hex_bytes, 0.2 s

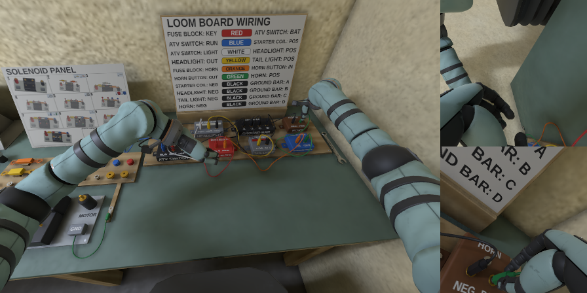R 356 475 597, 5 100 -1, 27 -1 96, 0, tips 13 30 105, 13 48 106, 5 37 59. L -22 382 318, 50 71 50, -71 0 71, 12, tips 14 -22 91, 14 -57 91, 6 -37 63. Base. Head -5 43. Camera 547, 1 74 67, 100 -1 0

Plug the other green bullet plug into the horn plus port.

800800800800800800FFF8008008008008008008008027F0800800800800800800D76800800800800800800800800800800800800800800
